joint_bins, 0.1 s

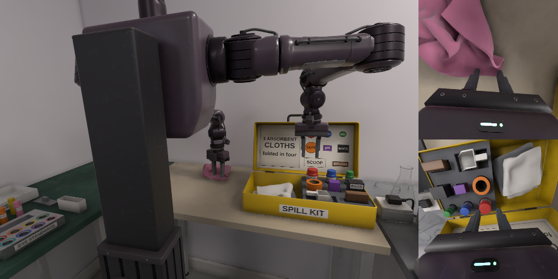R joints 99 86 -108 108 -81 -3 120, 380 -437 187, 0 0 -100, 14 99 0, 36. L joints 75 -5 -109 51 -67 -1 -58, 507 -41 37, 0 0 -100, -46 -89 0, 40. Torso joints 820. Base. Camera -511 -298 450, 94 27 -22, 27 -96 -5

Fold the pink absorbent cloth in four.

128 128 128 128 128 128 128 83 125 125 126 121 130 129 125 92 128 128 128 128
